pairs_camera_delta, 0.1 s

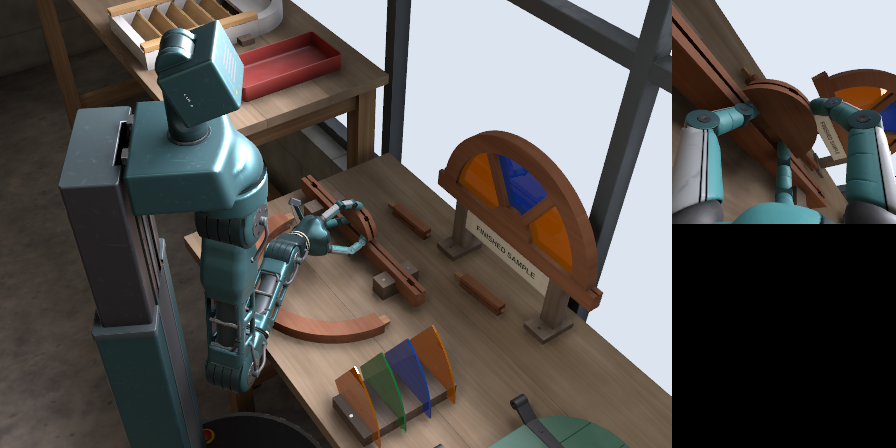R 44 -5 1844, 84 -29 45, 50 11 -86, 64, tips 0 -39 152, 37 21 152, -33 19 152. Base. Camera 1329, -1 -74 -67

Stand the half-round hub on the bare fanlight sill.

position x=+0 y=+0 z=+1 rotation rx=+0.0 ry=-0.1 rz=+0.1 grip=-16 thumb thumb_x=+0 thumb_y=+3 thumb_z=-1 index index_x=-8 index_y=-4 index_z=-2 middle middle_x=+4 middle_y=-2 middle_z=-1 | base forward=+0 left=+0 turn_left=+0.0
